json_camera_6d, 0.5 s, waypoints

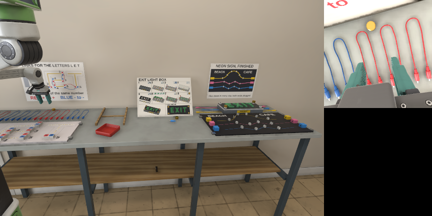R -842 -46 1270, -5 80 60, 100 2 6, 50. Base. Camera 537, 2 -93 -36
{"arm": {"position": [-0.842, -0.046, 1.270], "rotation": [-0.036, -0.597, 0.801, 0.998, 0.015, 0.056], "gripper": 0.050}, "base": [0.000, 0.000, 0.000]}

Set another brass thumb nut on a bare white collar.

{"arm": {"position": [-0.849, -0.068, 1.332], "rotation": [-0.036, -0.601, 0.799, 0.998, 0.018, 0.058], "gripper": 0.050}, "base": [0.000, 0.000, 0.000]}
